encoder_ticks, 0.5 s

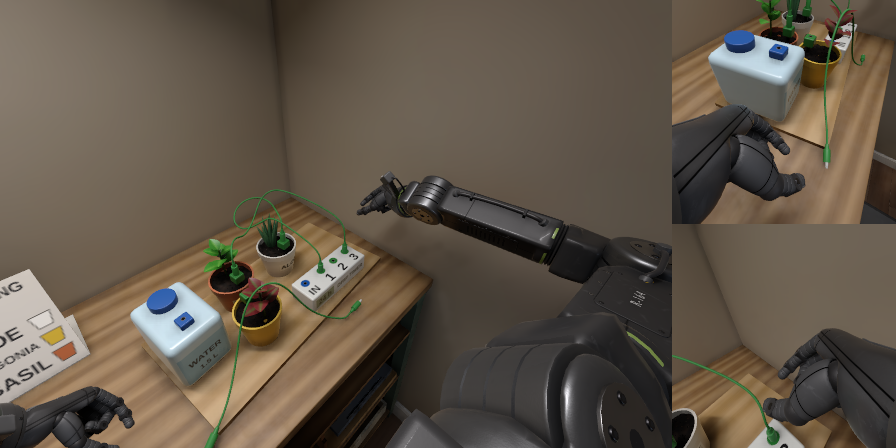R joints -53 71 49 108 47 -35 100, 484 -539 214, 67 36 -65, 47 -88 0, 14, tips 13 20 104, 13 58 105, 5 36 62, -8 34 56, -18 32 50. L joints 52 37 -60 102 85 -69 28, 443 32 127, -56 -30 -77, -73 63 28, 14, tips 13 -21 105, 13 -58 105, 6 -37 62, -8 -33 55, -18 -34 49. Torso joints 799. Base. Head -46 37. Camera 113 -64 622, 55 -57 -61, -72 -70 0
1450,2856,2601,3275,2580,1651,3181,14,13,20,104,13,58,105,5,36,62,-8,34,56,-18,32,50,2635,2469,1369,3204,3014,1261,2365,14,13,-21,105,13,-58,105,6,-37,62,-8,-33,55,-18,-34,49,799,0,0,2048,1525,2473

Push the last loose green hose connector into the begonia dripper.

1449,2855,2602,3276,2582,1651,3179,14,13,20,104,13,58,105,5,36,62,-8,34,56,-18,32,50,2852,2384,1082,3246,2865,1211,2766,14,13,-21,105,13,-59,106,6,-37,61,-8,-33,55,-18,-34,49,798,0,0,2048,1526,2473
